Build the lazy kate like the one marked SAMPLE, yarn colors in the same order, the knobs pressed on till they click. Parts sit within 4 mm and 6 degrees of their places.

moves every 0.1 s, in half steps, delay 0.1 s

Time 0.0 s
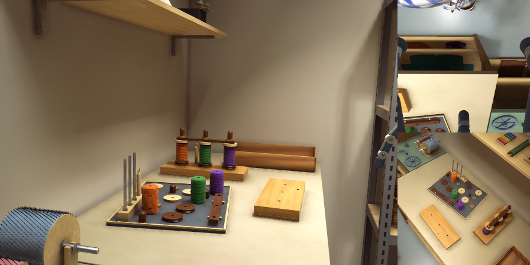C508 R613543444501600501429501430142t500418647i571541647m429541647e684441452

hold
R500494500
R500482500e500482500
R500468500e498466499
R500466500e497462501
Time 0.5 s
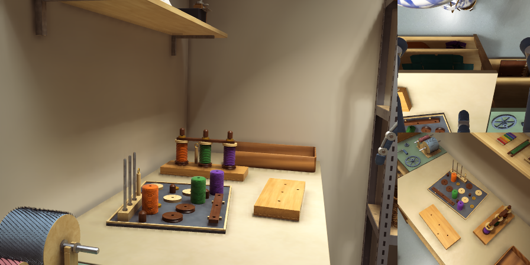C508 R613540444501600501429501430142t500418647i571541647m429541647e684440452

R500478500e497476501
hold
hold
hold
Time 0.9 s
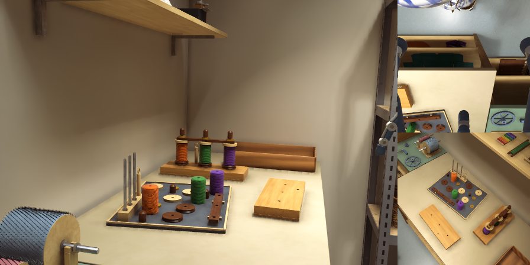C508 R613537444501600501429501430142t500418647i571541647m429541647e684435452

hold
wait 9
R502490501t500503500i498499500m502499500
R502482501t500508500i493496500m507496500
R500486500t500512500i490494500m510494500
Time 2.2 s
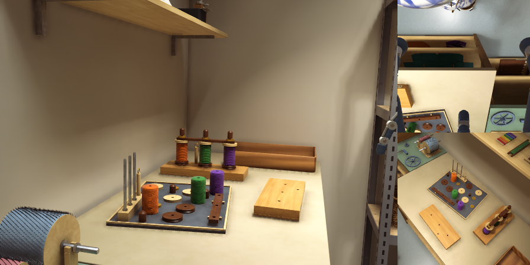C508 R613535444501600501429501430141t500421647i568539647m432539647e685435452

Rt500511500i491495500m509495500
Rt500508500i491495500m509495500
Rt500506500i491495500m509495500
R499498502t500505500i491495500m509495500
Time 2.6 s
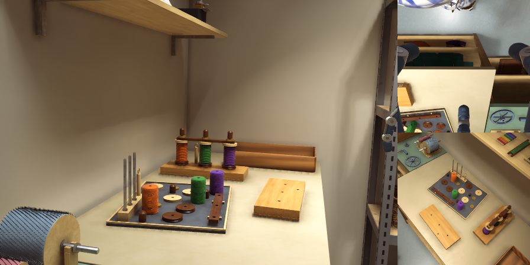C508 R613534444501600501429501430118t500433647i558534647m442534647e685435452

R492498509500506500500t500505500i491495500m509495500
R476494529500522500500t500506500i491495500m509495500
R454490561500542500500t500507500i491495500m509495500
R433486597497562501500t500508500i490494500m510494500
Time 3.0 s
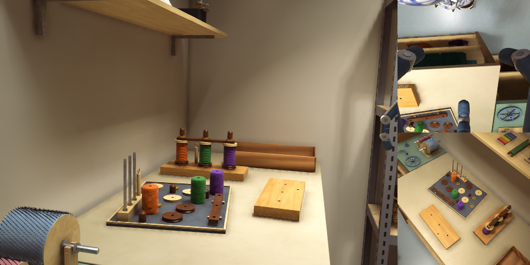C508 R610533448501600500422501437097t500439647i547527647m453527647e684435452

R425486635499578502500t500508500i490494500m510494500
R435488668500590500500t500508500i490494500m510494500
R453492693502596501500t500508500i490494500m510494500e430514555
R476496705502594501500t500508500i489494500m511494500e444518569
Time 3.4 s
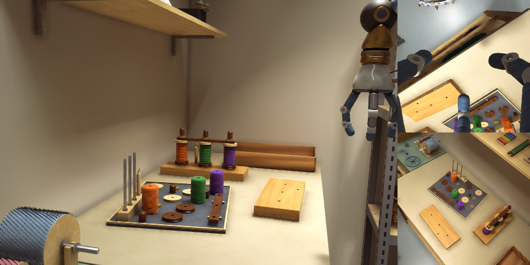C508 R596531478501600499400501491074t500449647i536521647m464521647e670436456

R500498699501588503500t500511500i489494500m511494500e459520574
R518502669504574502500t500512499i489493499m511493499e472520564
R524502630504558502500t500513499i489493499m511493499e484516552
R519502581504536502500t500513500i490494500m510494500
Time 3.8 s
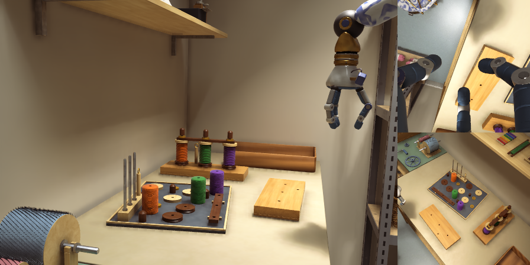C508 R596531516500600499412501548046t500462647i524514647m476514647e660440471

R511500535t500512500i496498500m505498500
Rt500511500i496498500m504498500
Rt500504500i497498499m503498499
Rt500506497i488493494m512493494
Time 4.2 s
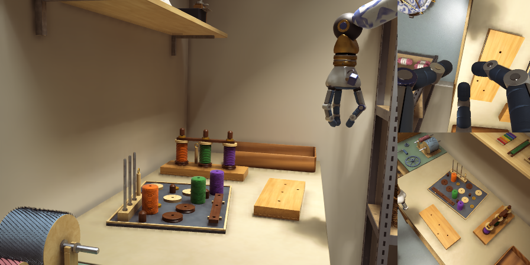C508 R598531523500600500418500557026t500476647i517510647m483510647e659442475

Rt500503500i499500500m501500500
Rt500504500 B502499502
Ri505503503m495503503 B507498506
Rt500501500i499499500m501499500 B513497512
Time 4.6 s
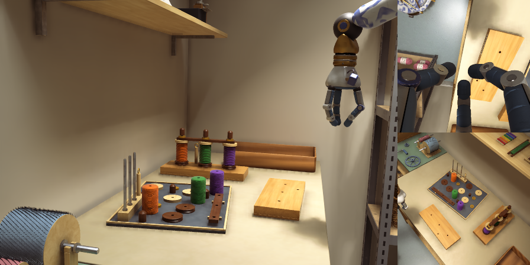C508 R597531523500600500418499557019t500480646i514508646m486508646e659441475

Rt500508496i488493494m512493494 B518496517
Rt500501500i501500500m499500500 B524494523
Rt500500501 B529492527
B533491531
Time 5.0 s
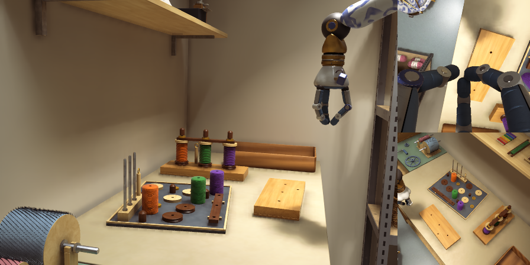C508 R588531525499600500415499552009t500484645i510506644m491506644e653441480

B537491535
B541491538
B544490541
B545489543
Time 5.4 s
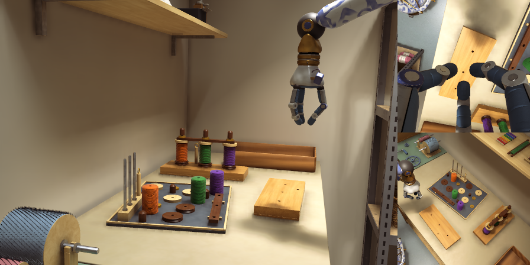C508 R572531527499600500410499543019t500482646i515508646m485509646e642441489

R500500500 B546489544
B547489544
B548489544
B546489543
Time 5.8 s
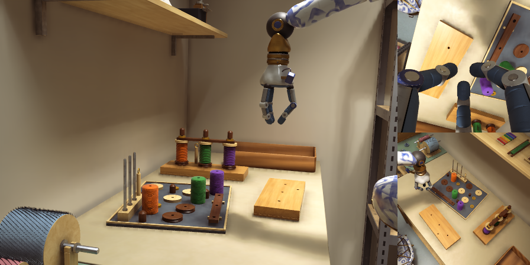C508 R551531528500600500405500531019t500482646i515509646m485509646e625441499

B544490541
B542490539
B539490536
B535491533
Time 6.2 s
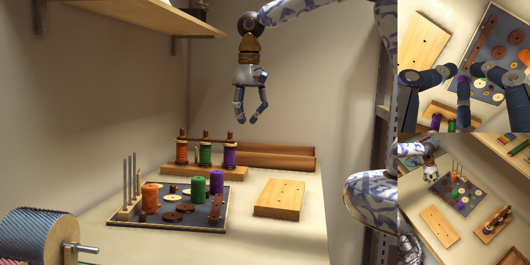C508 R531531526500600500402500519019t500482646i515509646m485509646e609442506

B530493529
B526494525
B521495519
B515496514
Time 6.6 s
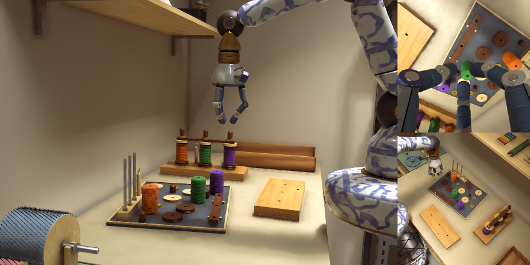C508 R519531524500600500401500511019t500482646i515509646m485509646e596442510

B509497509
hold
hold
hold
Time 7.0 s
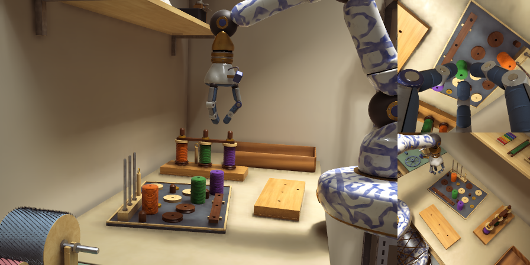C508 R515531523500600500400500509019t500482646i515509646m485509646e592442511

hold
hold
R479504497499500502500
R454510495500498504500
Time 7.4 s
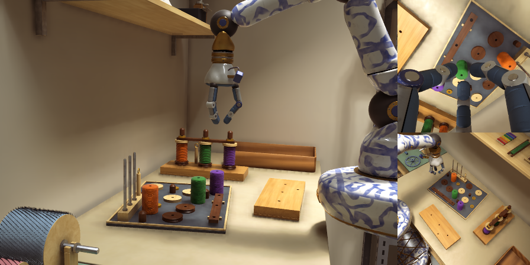C508 R515531523499600500400499509019t500482646i515509646m485509646e592442511

R423520490500496504500
R404524489501496507500
R395526487500496509500
R393526486500496511500
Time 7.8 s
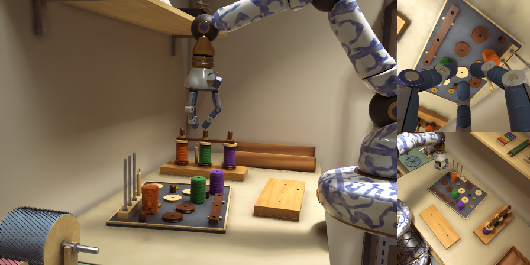C508 R498535521496600500400496507019t500482646i515509646m485509646e581447512

R390526487501496512500
R392526488502496510500
R390526487502496510500
R392526488501496512500
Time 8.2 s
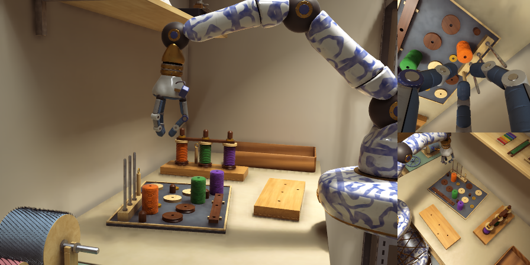C508 R476541518490600501401490504019t500482646i515509646m485509646e564461513

R404524489501496512500
R420520489500496509500
R441514494
R460508496500498504500
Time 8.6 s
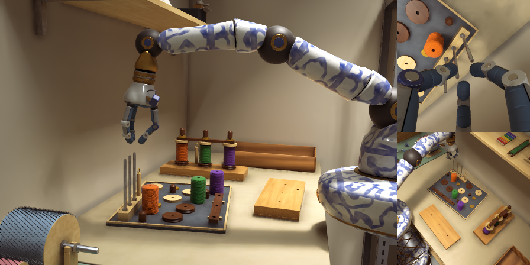C508 R457546516485599501401485501019t500482646i515509646m485509646e549481511

R479502497
hold
hold
hold
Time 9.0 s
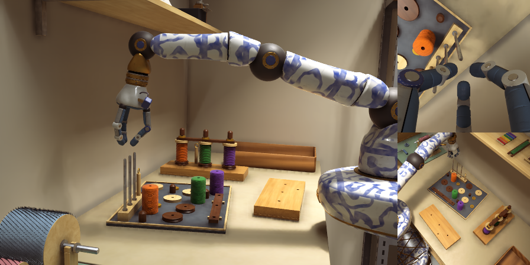C508 R453546515484599501401484500019t500482646i515509646m485509646e544492510

hold
hold
R497522503501500503500
R494546504
R494570504501500498500
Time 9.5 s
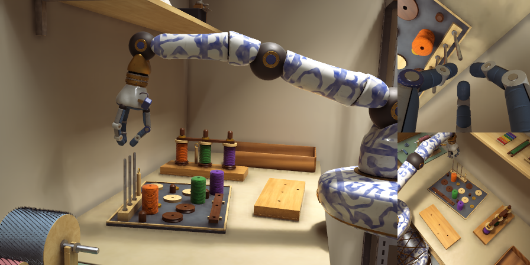C508 R453548515483599501401483500019t500482646i515509646m485509646e545491510

R497584501500500496500
R498586499500500496500
R500576500499500497500
R500560500
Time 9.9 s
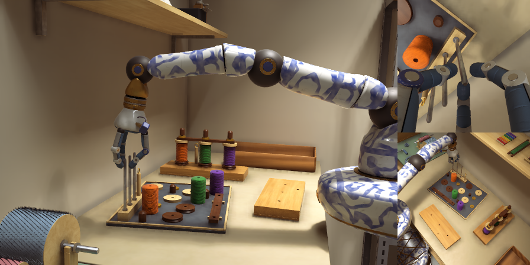C508 R452564516485599501401485500019t500482646i515509646m485509646e543497511

R500540500
R500516500500500500500
R500504500
hold
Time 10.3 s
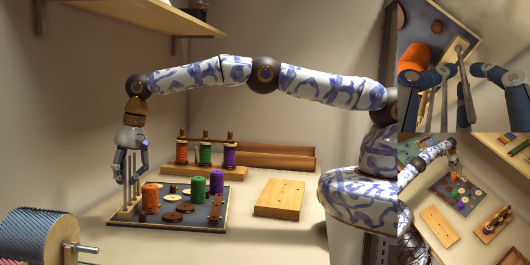C508 R452573516486599501401486500019t500482646i515509646m485509646e542501511

hold
Rt500502500i498499500m502499500
Rt500505500i496498500m504498500
hold
Rt500505500i496498500m504498500
